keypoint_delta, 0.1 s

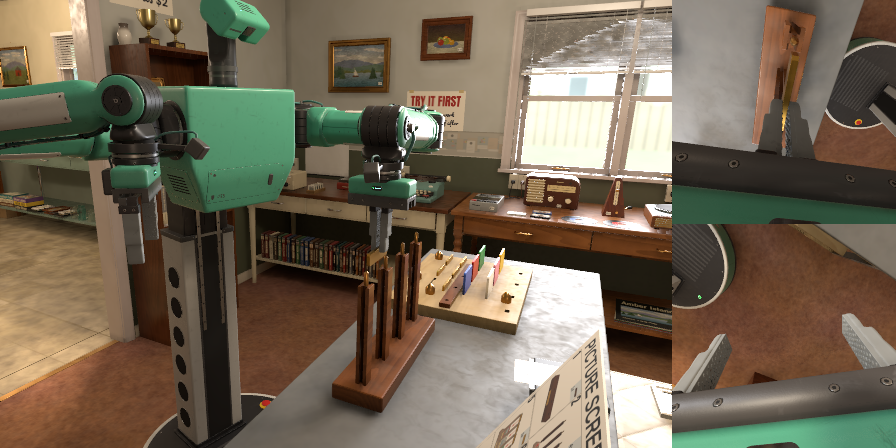R -289 207 672, 0 100 0, 20 0 -98, 110. L 82 246 800, 0 100 0, -89 0 45, 5. Base. Camera 527, 0 25 97, 100 -1 0

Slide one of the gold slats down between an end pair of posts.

R500500500 L499509499505500499497500503 B500500500
